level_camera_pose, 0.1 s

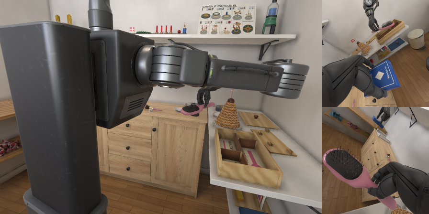R 224 203 798, -1 100 0, -63 0 78, 16, tips 13 23 105, 18 51 105, 4 52 104, -10 52 102, -23 48 92. L -171 147 994, 1 100 -1, -100 1 9, 43, tips 12 -2 105, 12 -78 106, 5 -37 53, -8 -36 47, -18 -35 43. Base. Camera 422, 1 27 96, 100 -4 0
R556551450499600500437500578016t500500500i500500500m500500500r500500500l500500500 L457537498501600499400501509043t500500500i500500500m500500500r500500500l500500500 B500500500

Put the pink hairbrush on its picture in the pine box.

R557551449499600500437500578001t500518494i500490496m500494498r500498500 L458536498500600499400500509029t500487500i501513501r500501500 B497451483
